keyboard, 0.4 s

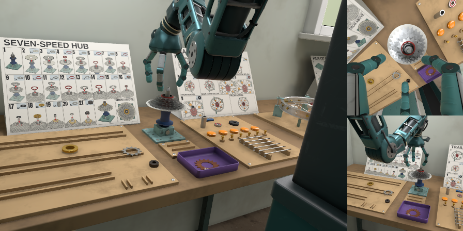R -10 186 862, 4 100 4, 79 -1 -62, 87, tips 0 -57 152, 43 25 153, -42 24 152. Base. Camera 367, 4 32 95, 99 -11 0

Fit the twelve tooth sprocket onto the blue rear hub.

> a13 f17 s27 k1 q1 x27 thumb 0 13 0 index -9 -5 0 middle 6 -4 0
